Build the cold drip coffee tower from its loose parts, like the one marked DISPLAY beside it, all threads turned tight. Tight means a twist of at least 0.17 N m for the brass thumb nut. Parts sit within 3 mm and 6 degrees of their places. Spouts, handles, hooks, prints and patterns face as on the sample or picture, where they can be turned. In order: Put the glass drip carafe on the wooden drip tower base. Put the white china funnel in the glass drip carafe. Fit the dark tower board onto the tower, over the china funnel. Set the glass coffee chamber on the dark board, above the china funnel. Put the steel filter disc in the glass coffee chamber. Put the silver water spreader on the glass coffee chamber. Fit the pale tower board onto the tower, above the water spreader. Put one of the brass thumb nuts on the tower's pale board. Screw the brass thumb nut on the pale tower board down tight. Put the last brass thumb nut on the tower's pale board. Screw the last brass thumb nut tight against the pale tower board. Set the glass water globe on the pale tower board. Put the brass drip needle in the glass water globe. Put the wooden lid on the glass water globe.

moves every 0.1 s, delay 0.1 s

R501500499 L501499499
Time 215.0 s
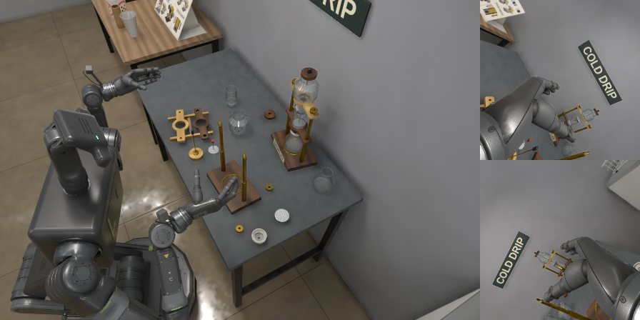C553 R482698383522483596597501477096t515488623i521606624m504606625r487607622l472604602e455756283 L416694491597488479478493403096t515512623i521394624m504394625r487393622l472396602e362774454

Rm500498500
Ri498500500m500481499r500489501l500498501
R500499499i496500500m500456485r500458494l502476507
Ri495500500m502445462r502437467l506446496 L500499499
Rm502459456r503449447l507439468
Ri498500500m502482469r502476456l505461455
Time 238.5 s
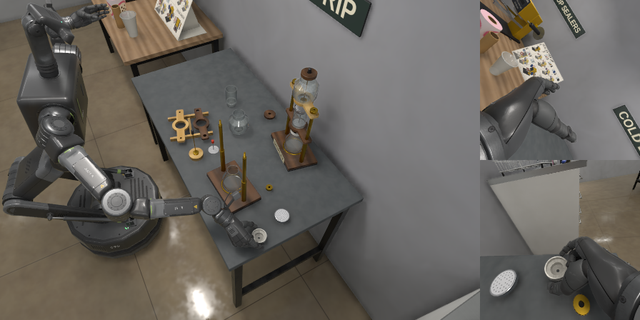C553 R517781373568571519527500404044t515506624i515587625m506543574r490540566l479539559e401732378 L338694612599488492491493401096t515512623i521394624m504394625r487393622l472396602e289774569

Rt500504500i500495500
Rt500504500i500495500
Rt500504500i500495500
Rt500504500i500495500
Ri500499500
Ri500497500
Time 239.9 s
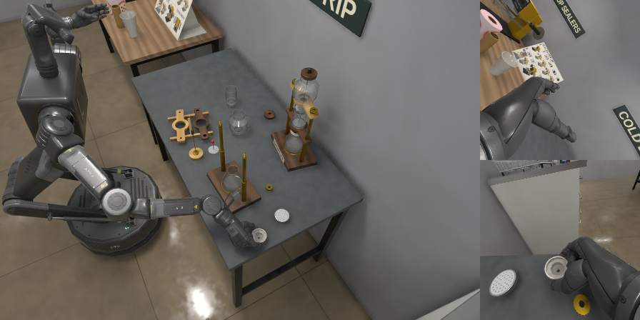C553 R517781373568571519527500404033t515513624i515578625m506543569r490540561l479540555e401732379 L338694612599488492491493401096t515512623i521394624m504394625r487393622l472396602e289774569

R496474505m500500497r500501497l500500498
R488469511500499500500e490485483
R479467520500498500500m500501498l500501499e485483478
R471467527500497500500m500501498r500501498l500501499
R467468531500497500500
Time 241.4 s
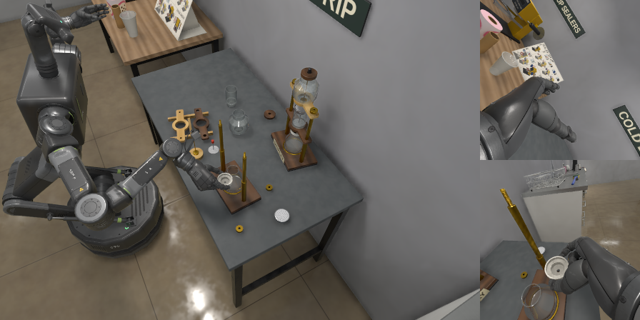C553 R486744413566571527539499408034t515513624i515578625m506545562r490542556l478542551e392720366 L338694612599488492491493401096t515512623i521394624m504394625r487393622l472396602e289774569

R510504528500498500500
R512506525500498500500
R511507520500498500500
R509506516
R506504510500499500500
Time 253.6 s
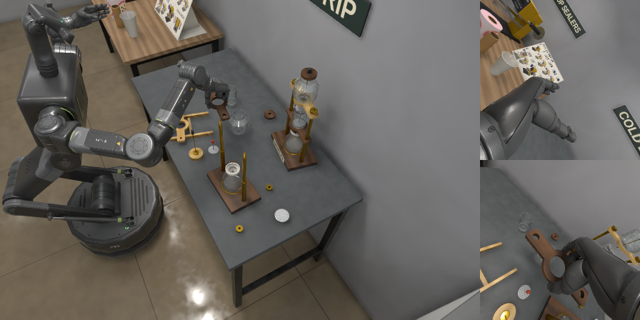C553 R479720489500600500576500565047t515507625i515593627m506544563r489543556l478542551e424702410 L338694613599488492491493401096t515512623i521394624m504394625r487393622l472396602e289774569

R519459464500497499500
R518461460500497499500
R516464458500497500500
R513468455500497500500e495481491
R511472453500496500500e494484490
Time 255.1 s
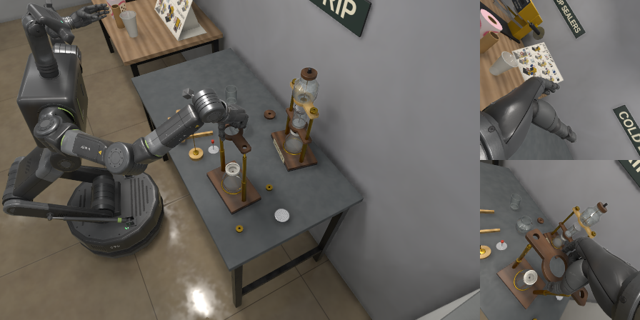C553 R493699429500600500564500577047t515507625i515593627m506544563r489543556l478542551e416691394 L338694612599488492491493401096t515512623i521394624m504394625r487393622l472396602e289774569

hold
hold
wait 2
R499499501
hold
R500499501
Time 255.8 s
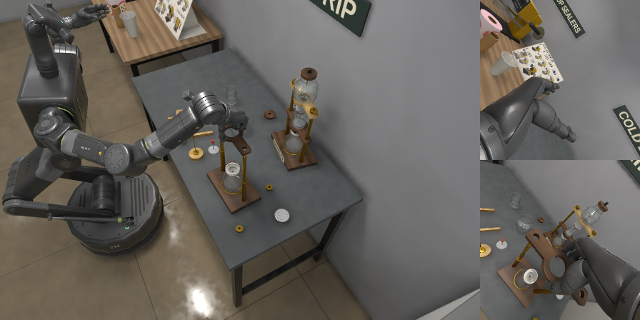C553 R493700429500600500564500577047t515507625i515593627m506544563r489543556l478542551e416691393 L338694612599488492491493401096t515512623i521394624m504394625r487393622l472396602e289774569

hold
hold
hold
R499502500499500500500
R499506501
R499510501
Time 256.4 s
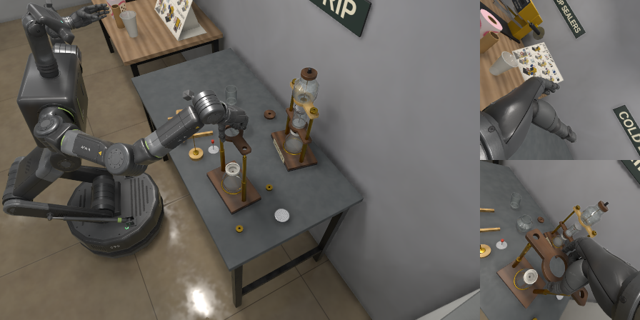C553 R493700429500600500564500577047t515507625i515593627m506544563r489543556l478542551e416691393 L338694612599488492491493401096t515512623i521394624m504394625r487393622l472396602e289774569

R500511500
R500511499t500520498m500501500
R500511499
R499511500
R499510501e499502495
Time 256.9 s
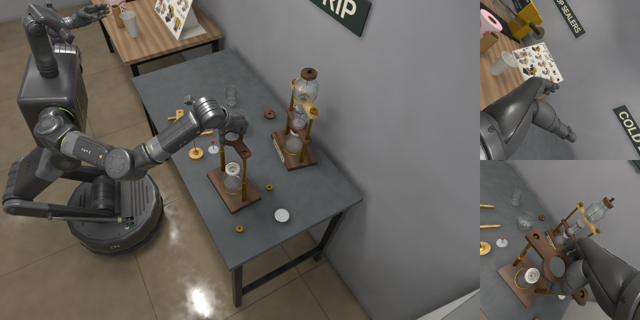C553 R493706429500600499564501577047t515507625i515593627m506545563r489543556l478542551e416695391 L338694612599488492491493401096t515512623i521394624m504394625r487393622l472396602e289774569

R500510500
R500508500
R499505500
hold
hold
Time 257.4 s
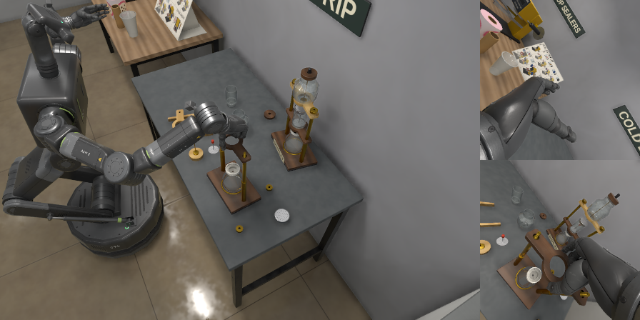C553 R493711429500600499564501577047t514507625i515593627m506545563r489543556l478542551e415697389 L338694612599488492491493401096t515512623i521394624m504394625r487393622l472396602e289774569

R500505500
R500512500
R500520500
R500524500
R500527500
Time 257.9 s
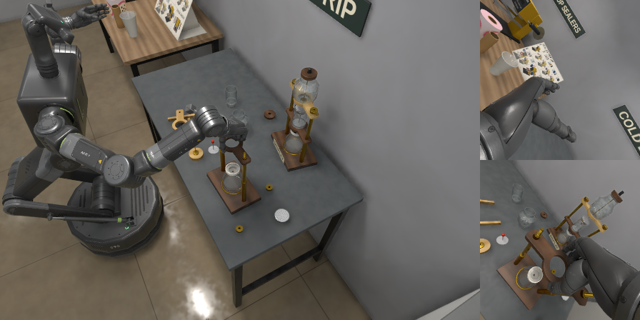C553 R493715429500600499564501577047t514507625i515593627m506545563r489543556l478542551e414700388 L338694612599488492491493401096t515512623i521394624m504394625r487393622l472396602e289774569

R500527500
R500527500
R500527500
R499527500
R500526500
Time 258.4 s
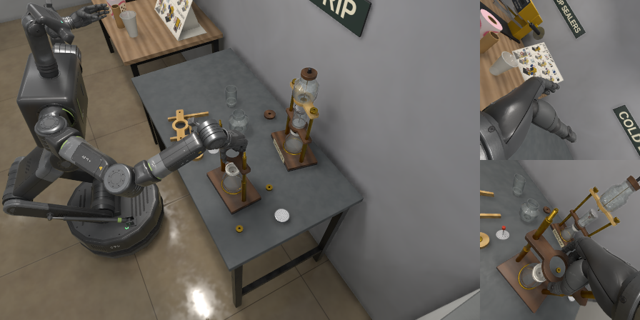C553 R493729429500600499564501577047t514507625i515593627m506545563r489543556l478542551e412707384 L338694612599488492491493401096t515512623i521394624m504394625r487393622l472396602e289774569

R500525500
R500522500
R500518500
R499514500499499500500
R500509500
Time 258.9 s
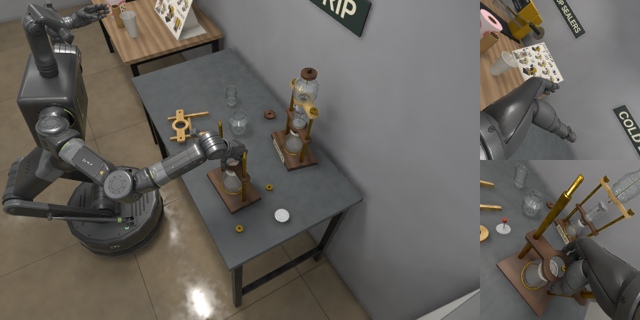C553 R493741429500600499564501577047t514507625i515593627m506545563r489543556l478542551e410713383 L338694612599488492491493401096t515512623i521394624m504394625r487393622l472396602e289774569

R500507500t501515499i500487501e499499498
R500504500t500505500i500496501
Rt500499500i500501500
Ri500501500
Rt500498500i500501500
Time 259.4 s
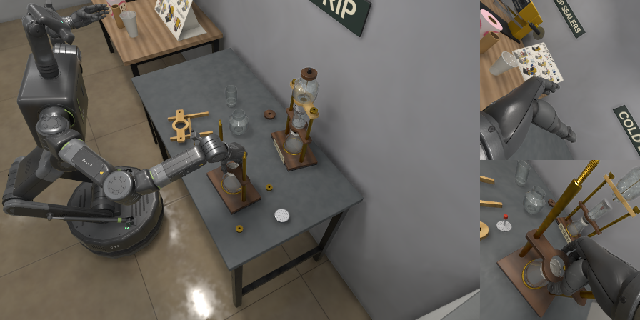C553 R493744429500600498563501578049t515506624i515595627m506545563r489543556l478542551e410713382 L338694612599488492491493401096t515512623i521394624m504394625r487393622l472396602e289774569

Rt500498500i500501500
hold
hold
Ri501500500
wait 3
Ri500501500
R499495500
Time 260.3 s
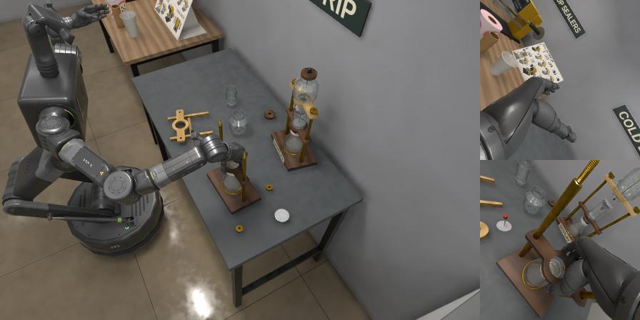C553 R493745429500600498563501578053t515503624i515596627m506545563r489543556l478542551e410713382 L338694612599488492491493401096t515512623i521394624m504394625r487393622l472396602e289774569

R499488500
R500478500t501505501i500498501m500498510r501498509l501497508
R500471501501501500500t501513501i500489502m500498508r501498507l501498506
R498464504501503502500t500496500i500504499m500499509r500498509l501498507
R496457509502506503500i500505498
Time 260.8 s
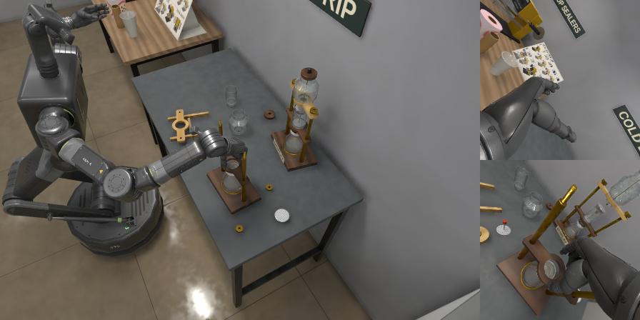C553 R493736429500600499564501577041t515510625i515590628m506543571r490541563l479539557e411711383 L338694612599488492491493401096t515512623i521394624m504394625r487393622l472396602e289774569

R493452514504509504500
R489448519506511505500i500500499
R486448523507512507500i500498500
R484452527508513508500t500509500i500492501m500500499r500501498l500500499e504479509
R485461534510514508500t500499500i500499500m500500501r500501500l500501500e503483508
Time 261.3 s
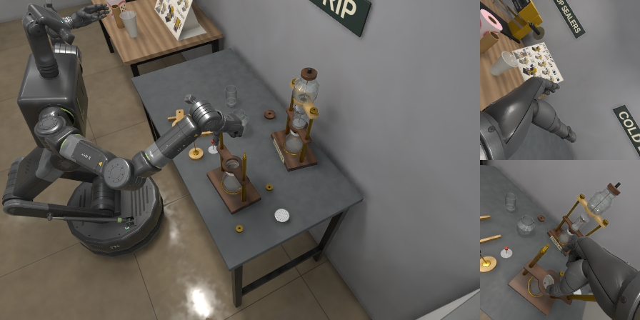C553 R488712438491599509576501565054t515500625i515595626m506543574r490540566l479539559e414701387 L338694612599488492491493401096t515512623i521394624m504394625r487393622l472396602e289774569

R486472541511514507500t500504500i500496500m500501500r500500499
R490488547512514507500t500495499i500502499m500500501r500500501l500500501
R494500551512514507500
R499511552511514506500t500496500
R503518553510513505500
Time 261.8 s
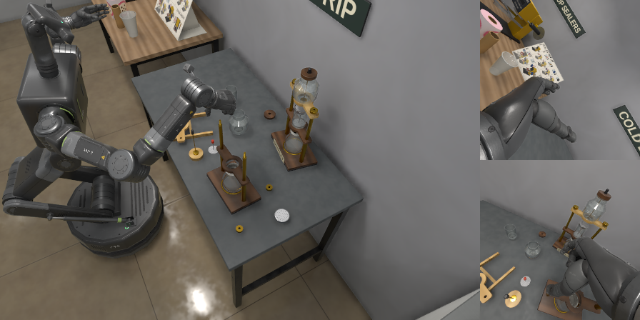C553 R482703461484594530589501545053t515501624i515593625m506544575r490540566l478539560e417698392 L338694612599488492491493401096t515512623i521394624m504394625r487393622l472396602e289774569

R506523552510512503500
R508527551510511503500e509515520
R509529549509510502500e508514521
R509529549508510502500e508515524
R508530549507510501500e508516527
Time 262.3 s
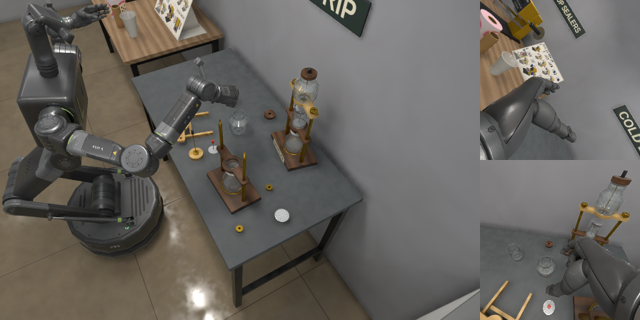C553 R486716488487587548596500527054t515499625i515594625m506544575r490540566l478539560e421705402 L338694613599488492491493401096t515512623i521394624m504394625r487393622l472396602e289774569

R508531550507510501500e508517530
R508530549507510501500e506516531
R506531549507509501500
R504530549507509500500
R502531550507509500500
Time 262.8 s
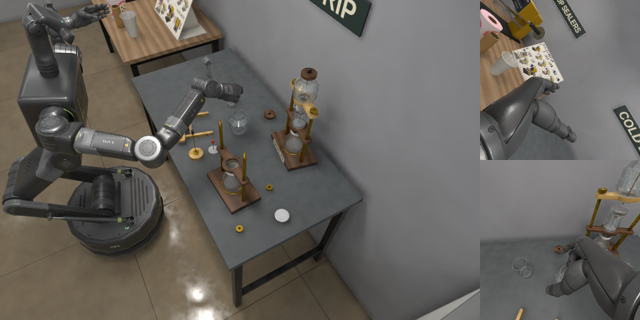C553 R490731514493580559599501511054t515499625i515594625m506544575r490540566l478539560e425713418 L338694613599488492491493401096t515512623i521394624m504394625r487393622l472396602e289774569

R501531550507509500500
R499530549507508499500
R497528546506507499500e495515539
R495524541505507499500e494511536
R495518531504505499500
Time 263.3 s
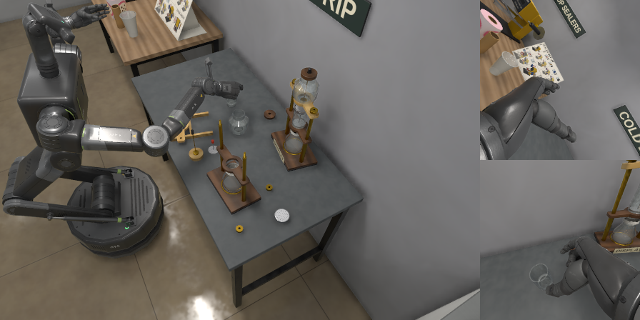C553 R490746539502573568600500497054t515499625i515594625m506544575r490540566l478539560e424722438 L338695613599488492491493401096t515512623i521394624m504394625r487393622l472396602e289774569

R495513521503504500500
R497507511
hold
hold
hold
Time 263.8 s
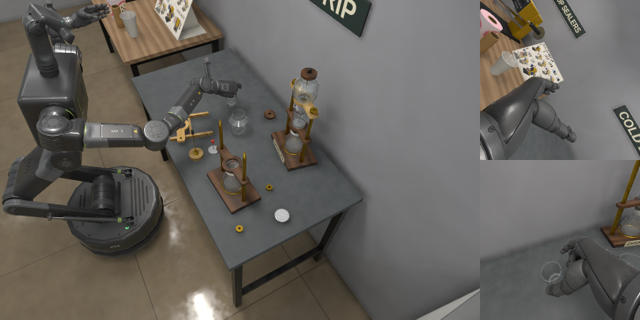C553 R489751548505571570600500492054t515499625i515594625m506544575r490540566l478539560e422725447 L338694613599488492491493401096t515512623i521394624m504394625r487393622l472396602e289774569

hold
hold
R500499498
R500499497
hold
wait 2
